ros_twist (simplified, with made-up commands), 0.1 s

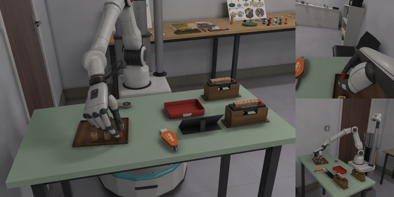R 684 -114 43, 15 39 -91, 94 -35 0, 6, tips 21 47 176, 22 84 178, 9 64 90, -14 60 80, -31 60 72. Camera 1561 -75 610, -89 8 -45, 11 99 -5

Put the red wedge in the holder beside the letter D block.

twist: {linear: {x: -0.005, y: 0.011, z: 0.174}, angular: {x: 0.00, y: 0.00, z: 0.00}}
gripper: {position: 0.000}
thumb: {thumb_x: 0.000, thumb_y: 0.000, thumb_z: 0.000}
index: {index_x: 0.000, index_y: 0.000, index_z: 0.000}
middle: {middle_x: 0.000, middle_y: 0.000, middle_z: 0.000}
ring: {ring_x: 0.000, ring_y: 0.000, ring_z: 0.000}
little: {little_x: 0.000, little_y: 0.000, little_z: 0.000}
